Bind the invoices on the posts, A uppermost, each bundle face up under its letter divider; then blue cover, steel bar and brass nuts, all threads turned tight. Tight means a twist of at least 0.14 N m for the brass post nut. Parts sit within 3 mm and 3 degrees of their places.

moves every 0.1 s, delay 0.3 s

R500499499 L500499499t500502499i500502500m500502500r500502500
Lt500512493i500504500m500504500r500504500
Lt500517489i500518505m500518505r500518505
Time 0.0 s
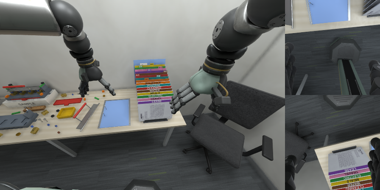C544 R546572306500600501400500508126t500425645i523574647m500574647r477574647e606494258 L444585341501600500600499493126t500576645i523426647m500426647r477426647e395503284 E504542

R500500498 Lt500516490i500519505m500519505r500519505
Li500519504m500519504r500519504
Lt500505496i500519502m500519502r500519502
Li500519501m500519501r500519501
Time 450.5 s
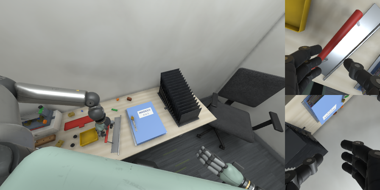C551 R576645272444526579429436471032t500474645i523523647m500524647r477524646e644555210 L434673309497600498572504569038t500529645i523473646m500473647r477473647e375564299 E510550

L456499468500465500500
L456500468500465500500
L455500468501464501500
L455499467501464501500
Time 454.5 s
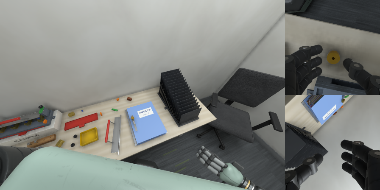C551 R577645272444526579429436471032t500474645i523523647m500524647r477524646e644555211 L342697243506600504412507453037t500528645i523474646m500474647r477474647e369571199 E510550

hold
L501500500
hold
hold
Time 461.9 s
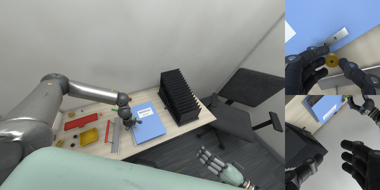C551 R576645272444526579429436471032t500474645i523523647m500524647r477524646e644555210 L478680323505599511466512407021t500519645i523485646m500480647r477486646e408577322 E510550

L505504497
L501504499
L499504499
L498503499
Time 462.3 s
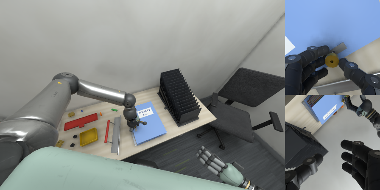C551 R576645272444526579429436471032t500474645i523523647m500524647r477524646e643555210 L484681320504600508466508407021t500519645i523485646m500480647r477486646e416578325 E510550

hold
L499500500t500495499i500501500m500502500r500501500
Lt500495499m500501500r500502500
Lt500501501i500499501m500498501r500499501
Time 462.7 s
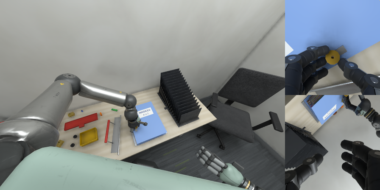C551 R576645272444526579429436471032t500474645i523523647m500524647r477524646e643555210 L485683320504600508466509407015t500517645i523485646m500484646r477486646e417580325 E510550

Li500500501m500499501r500499501
hold
hold
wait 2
Lt500505500i500497500m500497500r500507498
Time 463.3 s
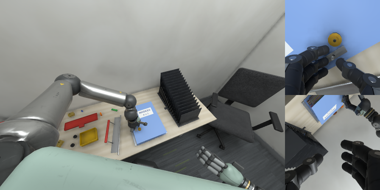C551 R576645272444526579429436471032t500474645i523523647m500524647r477524646e643555210 L485683320504600508466509407012t500516645i523486647m500486647r477486647e417580325 E510550

hold
Lt500506500i500497500r500507498
Lt500506500i500496500m500497499r500506497
Lt500506500i500496500m500497499r500506497
Lt500506500i500496500m500496500r500506497
Li500496500m500495500r500506497
Li500495500m500495501r500506497
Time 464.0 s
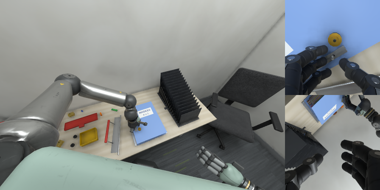C551 R576645272444526579429436471032t500474645i523523647m500524647r477524646e643555210 L485683320504600508466509407021t500522645i523482647m500483646r477493644e417580325 E510550

Li500495501m500495501r500506497
Li500495501m500495501r500506497
Li500495500m500496500r500506496
Lr500506496
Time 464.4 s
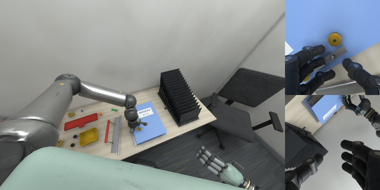C551 R576645272444526579429436471032t500474645i523523647m500524647r477524646e643555210 L485683320504600508466509407032t500527645i523477647m500478646r477500641e417580325 E510550

L500499499i500496500r500506496
L504499498500498500500i500495500r500505496
L508499496499496501500i500495500r500505496
L514499494498494501500i500496500r500505496
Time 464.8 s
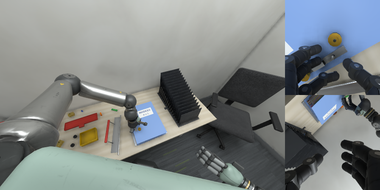C551 R576645272444526579429436471032t500474645i523523647m500524647r477524646e643555210 L485683320504600508466509407037t500528645i523472647m500473647r477507636e417580325 E510550

L517499494498493501500i500496500r500505496
L514500495498494501500i500496500r500505496
L509501496499496500500i500496499r500504496
L504500497i500496499
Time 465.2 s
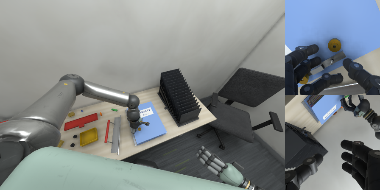C551 R576645272444526579429436471032t500474645i523523647m500524647r477524646e643555210 L489683319502600506471507405037t500528645i523467647m500472647r477513632e422581326 E510550

Li500496500r500502498
L499500499500500500500r500501498
Li500498500r500501498
hold
